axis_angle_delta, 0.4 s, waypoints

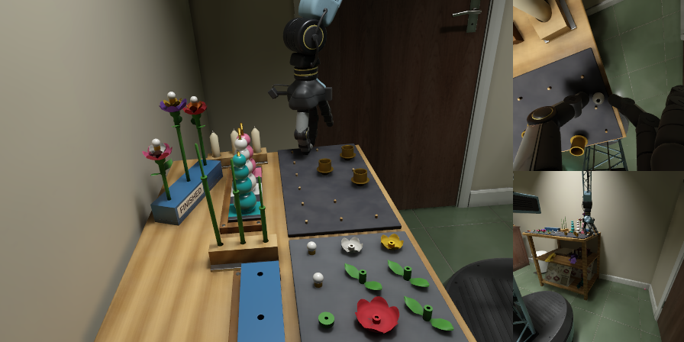R 667 -55 832, 0 1 -100, -19 -98 -1, 33, tips 0 -29 175, 30 122 159, 0 27 178, -30 124 157. Base. Camera 573 910 1252, 22 -86 -46, -97 -20 -10

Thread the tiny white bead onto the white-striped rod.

position: 0.0 0.0 -0.1; rotation: -0.92 0.29 -0.27 0.2; gripper: 1.6; thumb: 0.0 0.9 0.0; index: 0.0 0.3 -0.2; middle: 0.0 -1.0 0.0; ring: 0.0 0.0 0.0
